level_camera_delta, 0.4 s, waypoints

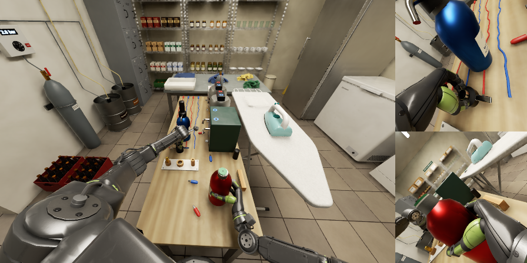R 106 579 317, -73 9 68, 68 0 73, 90, tips 16 -12 122, 21 94 127, 4 93 126, -12 93 122, -27 92 108. L -128 643 635, 0 100 1, 53 1 -85, 23, tips 15 -23 124, 24 -63 125, 6 -59 125, -10 -40 67, -22 -39 60. Base. Head 30 39. Camera 692, 0 63 77, 100 0 0

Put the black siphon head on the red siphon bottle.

R500500500500500500485t494518502i500489501m500485499r500494500l500497501 L511466484500500500481t501484497i499509498m500506497r500500495l501499496 B500500500 E500500
